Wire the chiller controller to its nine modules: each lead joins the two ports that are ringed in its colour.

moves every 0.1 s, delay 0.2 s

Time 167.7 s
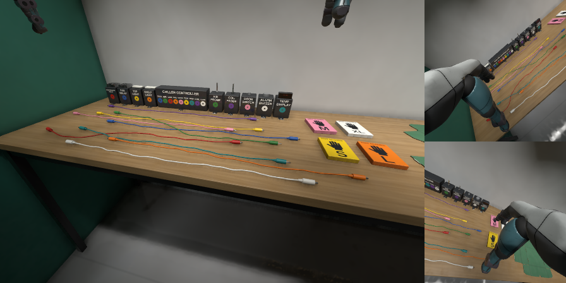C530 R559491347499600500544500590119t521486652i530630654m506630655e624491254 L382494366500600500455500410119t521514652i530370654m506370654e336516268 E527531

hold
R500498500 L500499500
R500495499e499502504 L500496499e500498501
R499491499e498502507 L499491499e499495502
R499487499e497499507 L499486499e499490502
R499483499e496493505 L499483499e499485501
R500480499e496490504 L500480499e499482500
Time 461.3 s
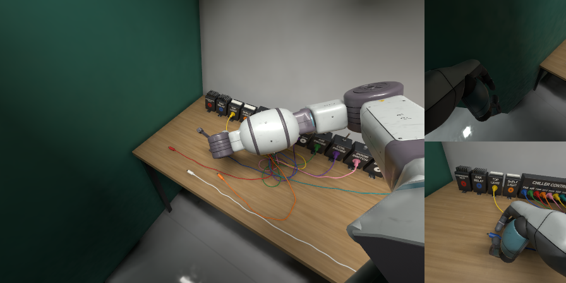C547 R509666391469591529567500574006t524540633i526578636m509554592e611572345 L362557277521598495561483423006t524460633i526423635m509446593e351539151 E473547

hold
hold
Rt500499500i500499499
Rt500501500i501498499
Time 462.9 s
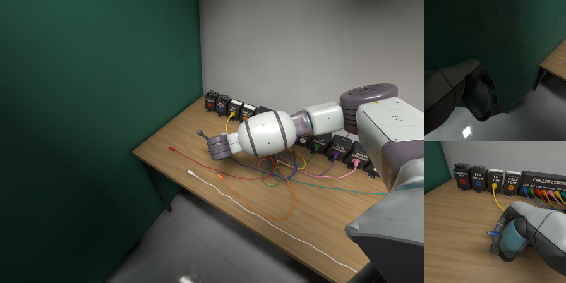C547 R509667391469591529567500574000t525544632i528571635m509554586e610573345 L362557277521598495561483423006t524460633i526423635m509446593e351539151 E473547

hold
R500500500m500500496
R500496500
R500490500t501508496i501492496m500501497
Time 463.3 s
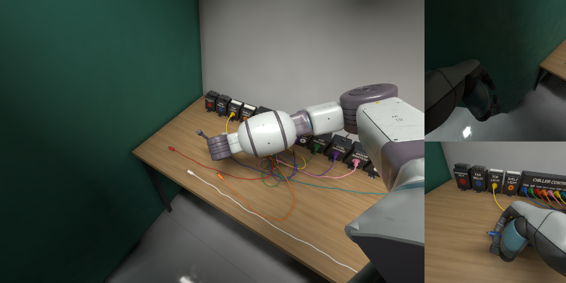C547 R509667390469591529567500574000t525544632i528571635m509554581e610573345 L362557277521598495561483423006t524460633i526423635m509446593e351539151 E473547

R500483501t500505498i500495498
R500478501t500504499i500496499m500502499e504487501
R500473500
R500472500i501496498
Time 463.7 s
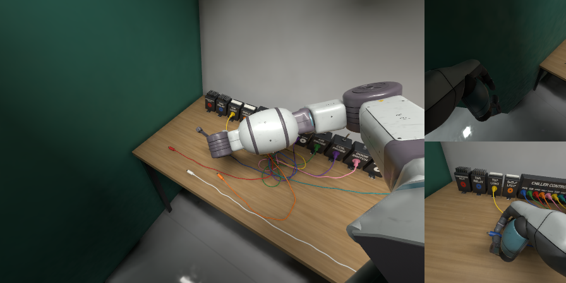C547 R509661391469591529567500574000t524544633i527571635m509555579e612570345 L362557277521598495561483423006t524460633i526423635m509446593e351539151 E473547

R500483500t501504498
hold
R500499500
R500500500
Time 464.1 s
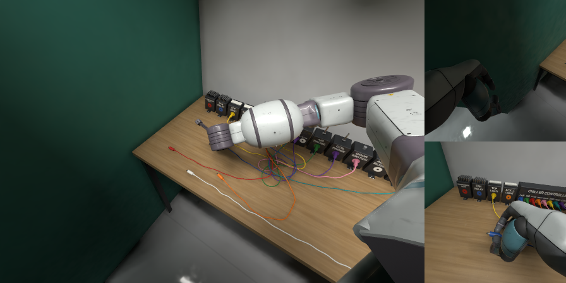C547 R509654391469591529567500574000t524544633i527571636m509556578e613567345 L362557277521598495561483423006t524460633i526423635m509446593e351539151 E473547

R500499501500501500500
R499497504499504501500
R498493508499508502500
R497488513499514504500
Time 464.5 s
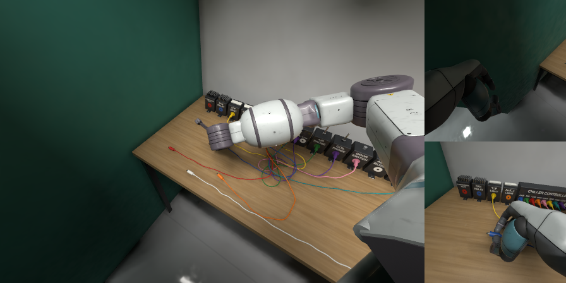C547 R509653391469591529569501572000t524544633i527571636m509556578e613567345 L362557277521598495561483423006t524460633i526423635m509446593e351539151 E473547

R496485517499518505500
R495482519499520505500t502505498i501495497
R496482519499520505500t502506498i501494497
R496483519499520505500t502507497i501493497
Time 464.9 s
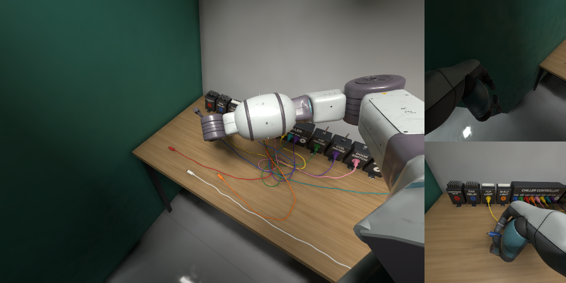C547 R507647398470589535583507555000t524544633i527571635m509556578e608567348 L362557277521598495561483423006t524460633i526423635m509446593e351539151 E473547

R496484520499520505500t501508496i501492496
R495486521499519505500t501509496e480499509
R495489521500519505500t502510495i502490495e478499509
R494492522500520505500
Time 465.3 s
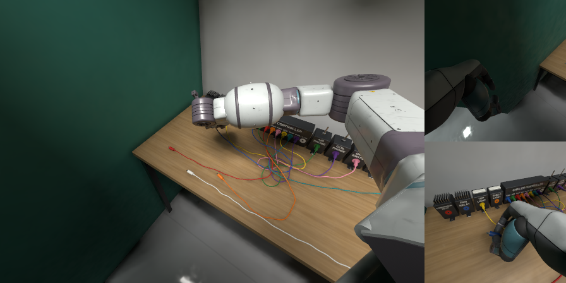C547 R506640406474587541595514530000t524544633i527571635m509556578e600567351 L362557277521598495561483423006t524460633i526423635m509446593e351539151 E473547

R494494523501520505500t502511495
R495499523501520505500
R495503524502520504500
R494508525502520504500
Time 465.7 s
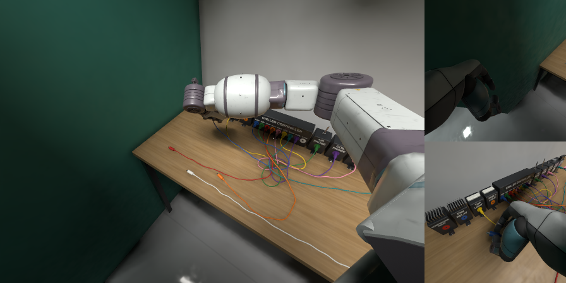C547 R504638415480585549598521502000t525544633i528571635m509556578e591569354 L362557277521598495561483423006t524460633i526423635m509446593e351539151 E473547

R493513526503520504500
R494517526503520505500
R495519527503519505500
R499522528501519505500
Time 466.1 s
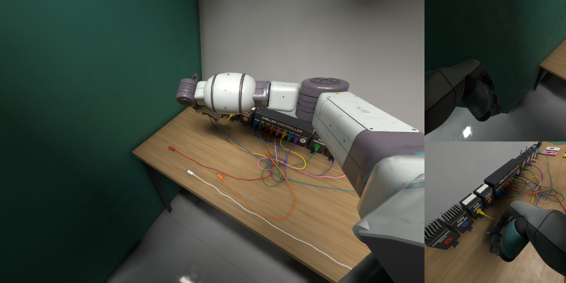C547 R501642426490583556593527475000t525544633i528571635m509556578e579574355 L362557277521598495561483423006t524460633i526423635m509446593e351539151 E473547

R503525528499519506500
R509529527497518508500
R513529527495515509500
R515520522495511507500
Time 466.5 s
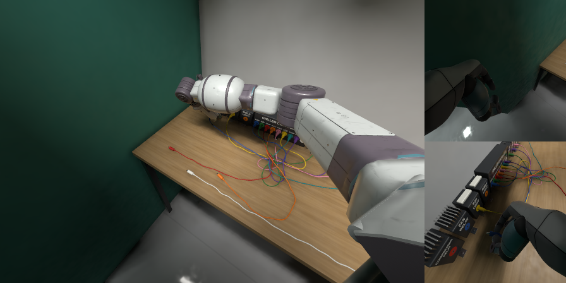C547 R503652438499583556580534451000t524544633i528571635m509556578e567579355 L362557277521598495561483423006t524460633i526423635m509446593e351539151 E473547

R511507517496507505500
R507499511
R504499506t502508497i501493497
R502500503t502505498i500496498
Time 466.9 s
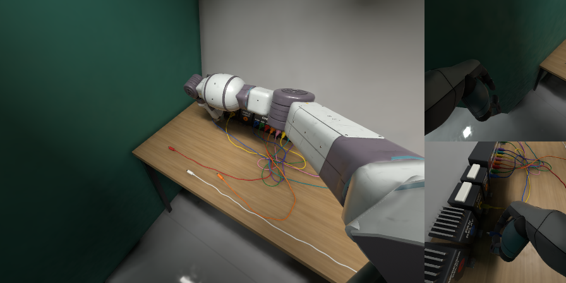C547 R507658445498586551571537440000t524544633i528571635m509556578e562580355 L362557277521598495561483423006t524460633i526423635m509446593e351539151 E473547

R501500502
hold
hold
hold
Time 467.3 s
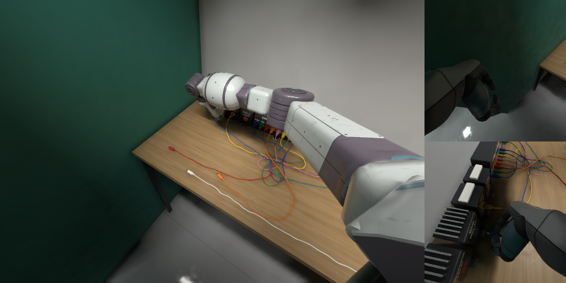C547 R508658446498586551571537441000t525544633i527572636m509556578e562580355 L362557277521598495561483423006t524460633i526423635m509446593e351539151 E473547

R503500504
R506500509
R508500512
R508500511
R507500509
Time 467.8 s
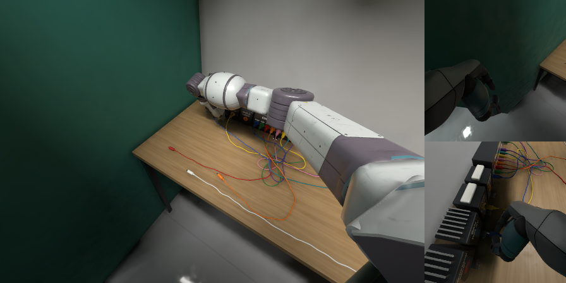C547 R509658448498586551571537441000t525544633i527572636m509556578e561580356 L362557277521598495561483423006t524460633i526423635m509446593e351539151 E473547

R505499508
R504499506
R503500505
R502500503
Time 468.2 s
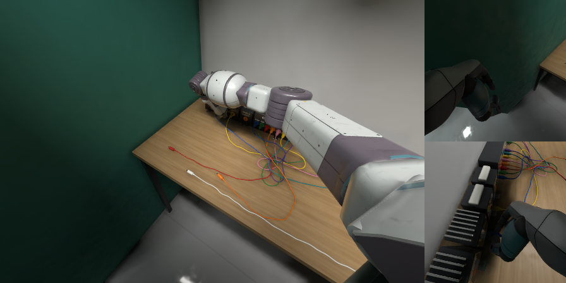C547 R512657452498586551571537440000t525544633i527572636m509556578e560579356 L362557277521598495561483423006t524460633i526423635m509446593e351539151 E473547

hold
Rt501506497i501494497
Rt501507497i501493497
Rt502510496i502490495m500499501
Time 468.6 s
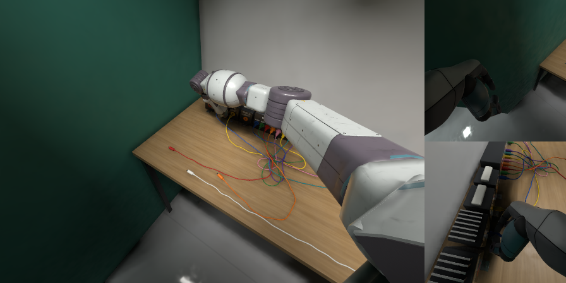C547 R512657453498586551571537441000t525544633i527572636m509556578e559579356 L362557277521598495561483423006t524460633i526423635m509446593e351539151 E473547

Rt503517491i503483490m500499502
R502501502t505526485i506476484
R503501504i504475483m499500500
R503499505t505526484i501474482m500500499
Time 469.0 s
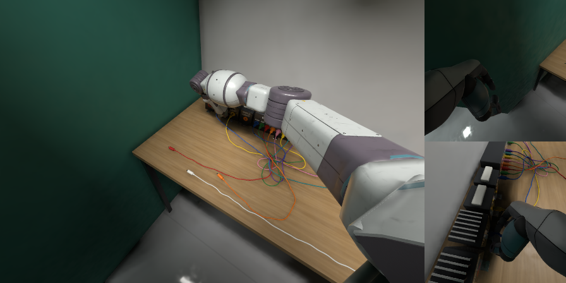C547 R512658453498586551571537441000t524545633i531571636m509555580e560579356 L362557277521598495561483423006t524460633i526423635m509446593e351539151 E473547

Ri505475483
Rt507526484
R502501502
hold
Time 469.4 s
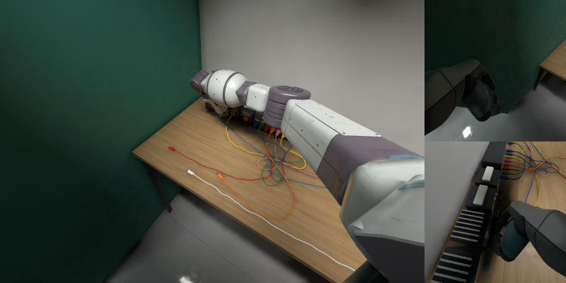C547 R513657454498586551571537441000t523545633i527571635m509555579e559579356 L362557277522598495561483423006t524460633i526423635m509446593e351539151 E473547

R503501502500501500500
R504500504
R505500507
R506500509
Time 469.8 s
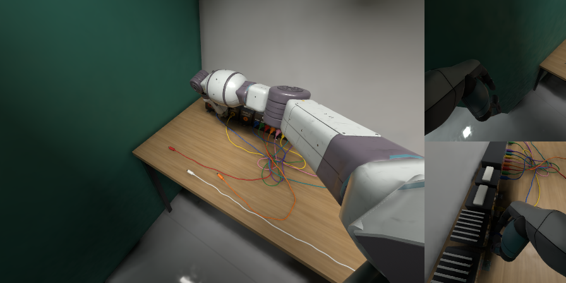C547 R513657454498586552571537441000t523545633i527571636m509555579e559579356 L362557277521598495561483423006t524460633i526423635m509446593e351539151 E473547

R506500509
R506500507
R507500507t505525485
R506500507
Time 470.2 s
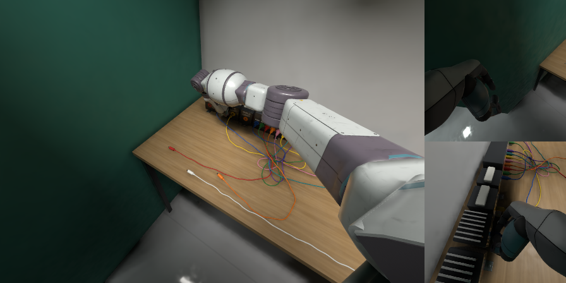C547 R513657455498586551571537440000t523545633i527572636m509555579e558579356 L362557277521598495561483423006t524460633i526423635m509446593e351539151 E473547

hold
hold
R502500503t503513493i503485492
R500500500t501500500i500499500
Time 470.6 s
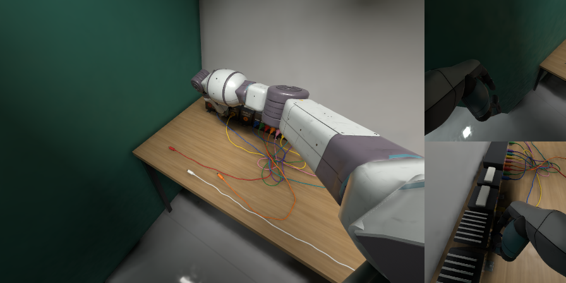C547 R514657456498586552571537440000t522546632i527572636m509555579e558579356 L362557277522598495561483423006t524460633i526423635m509446593e351539152 E473547

R500500500t500499500i500501500
R500500500
R500497498t500499500i500501500
R499492495i500501500
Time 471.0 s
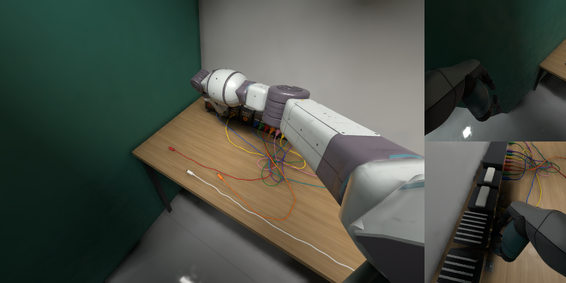C547 R513657455499586552571537440000t521544633i527573636m509555579e558579356 L362557277521598495561483423006t524460633i526423635m509446593e351539151 E473547

R498484490t500495500i499505500m500500501
R495476485t501496500i499505499m500499506
R488468478500499500500t502497500i500503499m500498509
R482463473500497499500m500499509
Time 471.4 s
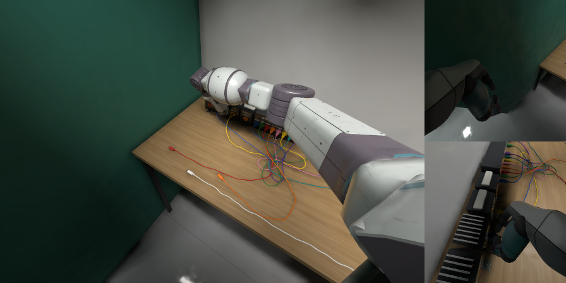C547 R512649450499585552571537440006t522540633i526578636m509554583e563577356 L362557277522598495561483423006t524460633i526423635m509446593e351539151 E473547

R483464470500491498500m500500507
R488468471500485496500m500501505
R495474473500482495500
R499478476500482495500
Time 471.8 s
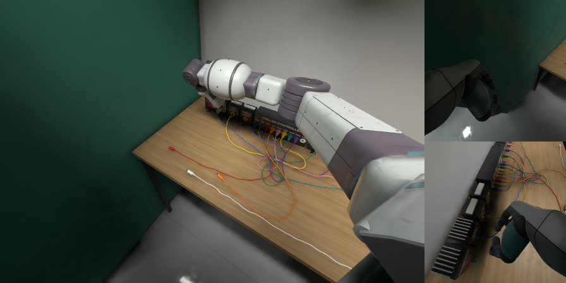C547 R507637440495585552579536450006t523540633i527578635m509554591e573572357 L362557277522598495561483423006t524460633i526423635m509446593e351539151 E473547

R502482478500482494500t501500500
R501483480500481494500
R501484480500481495500
R502484480500482495500
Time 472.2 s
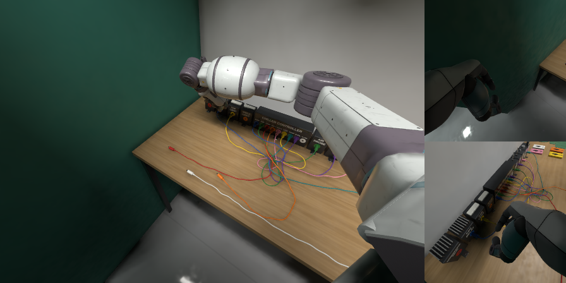C547 R506629430488585551592529472006t524540633i527578635m509554592e583567356 L362557277522598495561483423006t524460633i526423635m509446593e351539151 E473547

R503484479501482495500
R502483480501481495500
R502484480501481494500
R502484481501482494500
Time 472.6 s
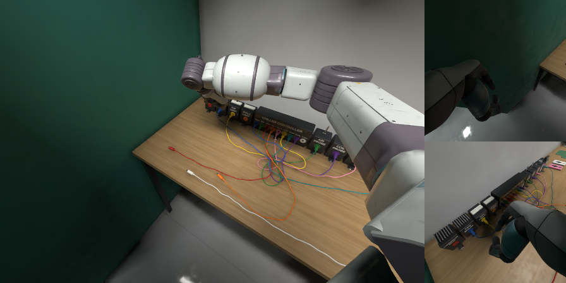C547 R507621421481586547598521501006t524540633i527578635m509554592e592563354 L362557277522598495561483423006t524460633i526423635m509446593e351539151 E473547

R501487484500486496500
R501490489500490497500
R500495494500494499500
hold
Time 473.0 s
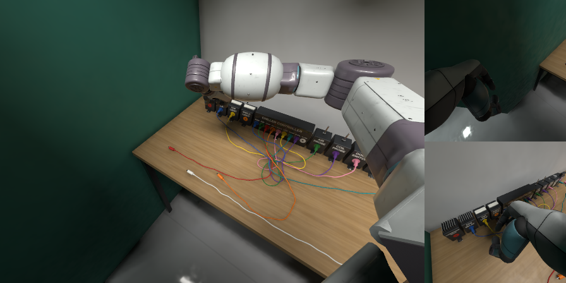C547 R507617415477587544597516519006t524540633i527578635m509554592e599559353 L362557277522598495561483423006t524460633i526423635m509446593e351539151 E473547

hold
hold
B500500501
B502501511
B505504528
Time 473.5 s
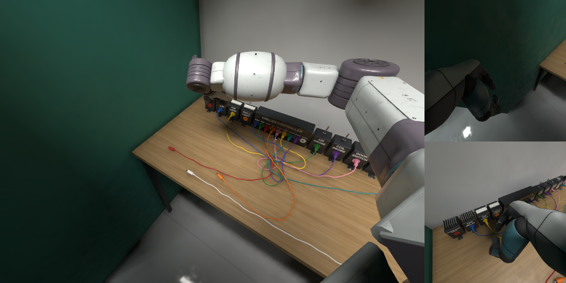C547 R507616414476587544597516521006t524540633i527578635m509554592e600559352 L362557277521598495561483423006t524460633i526423635m509446593e351539151 E473547

R499500500 B508507546
B509508556
B509508556
B508506546
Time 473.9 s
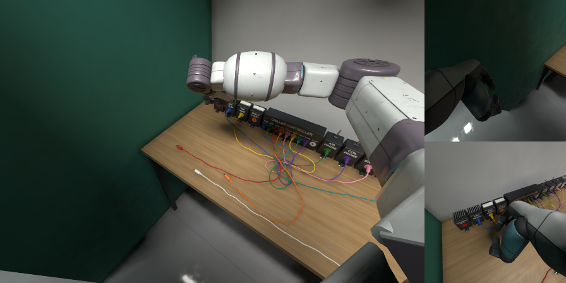C547 R507616414476587543596516521006t524540633i527578635m509554592e596559354 L362557277521598495562483423006t524460633i526423635m509446593e350539148 E473547

B505504528
R504500500500500500500
hold
hold
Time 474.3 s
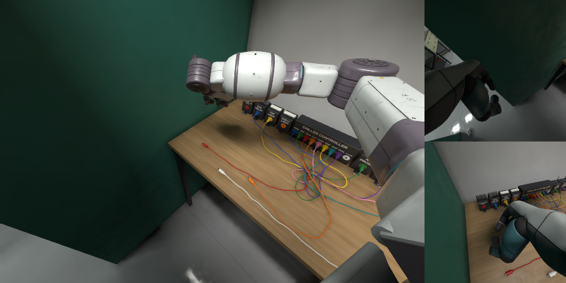C547 R508616415477587544597515520006t524540633i527578635m509554592e601559353 L362558277522597496561483423006t524460633i526423635m509446593e352539151 E473547

hold
R498500500
hold
hold
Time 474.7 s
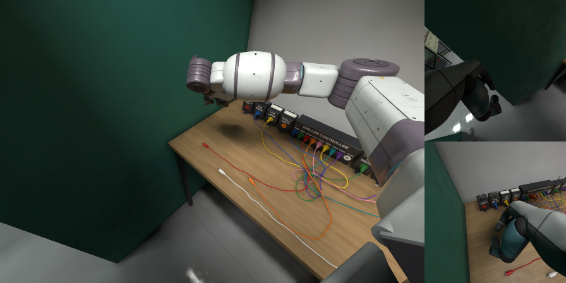C547 R507616414477587543597516521006t524540633i527578635m509554592e600559352 L362557277521598495561483423006t524460633i526423635m509446593e350539151 E473547

hold
hold
R499504494500497499500
R498509487500493498500
